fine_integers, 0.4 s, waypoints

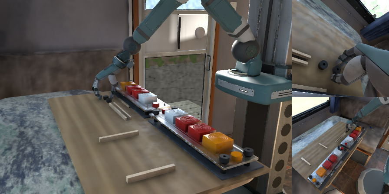R 629 -192 348, 0 0 -100, 94 -35 0, 32, tips 15 23 124, 24 71 125, 6 70 125. Base. Camera 941 862 681, -41 -86 -30, -90 43 0
62944,-19157,34757,25777,17957,58,3221,1502,2320,12447,2412,7059,12543,600,7022,12523,0,0,0

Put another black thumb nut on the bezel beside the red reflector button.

62953,-19159,34786,25771,17957,65,1706,1510,3190,12455,2415,6220,12549,598,6182,12529,2,0,-4
